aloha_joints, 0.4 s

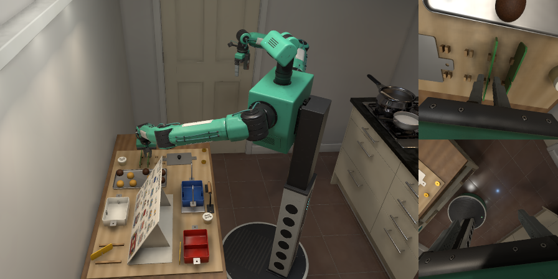R joints 109 79 -90 122 -77 104 -135, 432 -402 453, 0 0 -100, 0 -100 0, 110. L joints 73 21 -104 54 94 -53 156, 744 160 57, 11 -18 -98, 83 55 -1, 18. Torso joints 828. Base. Camera -337 1407 1308, 39 -72 -57, -87 -49 2
[1.278, 0.368, -1.820, 0.946, 1.647, -0.928, 2.724, 0.16, 1.909, 1.382, -1.570, 2.135, -1.336, 1.816, -2.360, 1.00, 0.828, 0.000, 0.000, 0.000]

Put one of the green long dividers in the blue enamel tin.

[1.256, 0.345, -1.839, 0.901, 1.664, -0.897, 2.701, 0.16, 1.909, 1.382, -1.571, 2.136, -1.337, 1.814, -2.359, 1.00, 0.828, 0.000, 0.000, 0.000]
